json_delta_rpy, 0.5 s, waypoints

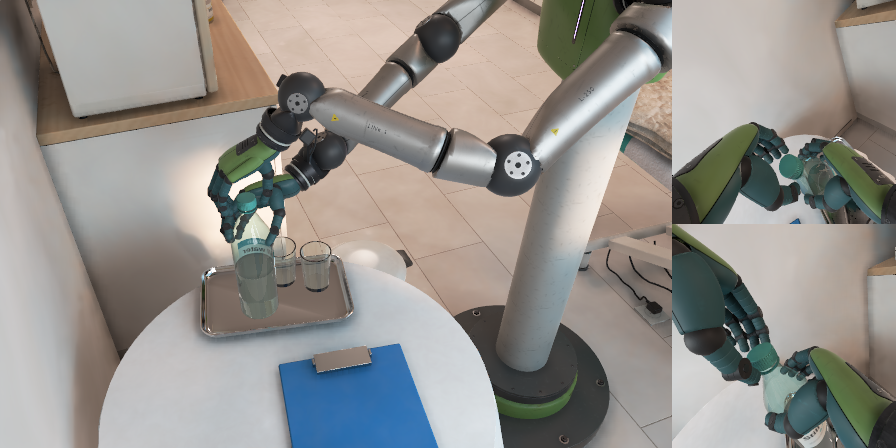R 729 217 194, 29 81 -51, 94 -33 1, 62, tips 16 10 124, 21 84 125, 4 89 125, -12 90 121, -27 83 109. L 727 216 276, -1 -1 -100, -100 0 1, 45, tips 15 -17 124, 21 -77 125, 4 -77 125, -12 -76 122, -28 -82 109. Camera 674 1051 896, -9 -77 -64, -99 13 -1

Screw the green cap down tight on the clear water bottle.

{"right": {"position": {"x": -0.2, "y": -0.3, "z": 0.0}, "grip": 0.49, "thumb": {"thumb_x": 0.0, "thumb_y": 46.8, "thumb_z": -14.4}, "index": {"index_x": -1.4, "index_y": -26.9, "index_z": -5.0}, "middle": {"middle_x": 0.5, "middle_y": -17.4, "middle_z": -3.0}, "ring": {"ring_x": 1.0, "ring_y": -7.4, "ring_z": 0.0}, "little": {"little_x": 0.7, "little_y": -1.1, "little_z": 0.1}}, "left": {"position": {"x": 0.8, "y": -1.2, "z": -0.2}, "rotation": {"roll": 0.3, "pitch": 0.1, "yaw": 25.8}, "grip": 0.45, "thumb": {"thumb_x": -0.4, "thumb_y": 1.0, "thumb_z": 0.5}, "index": {"index_x": 0.0, "index_y": 2.3, "index_z": 0.6}, "middle": {"middle_x": 0.0, "middle_y": 1.4, "middle_z": -0.5}, "ring": {"ring_x": 0.0, "ring_y": 0.4, "ring_z": 0.0}, "little": {"little_x": 0.0, "little_y": 4.9, "little_z": 0.0}}}
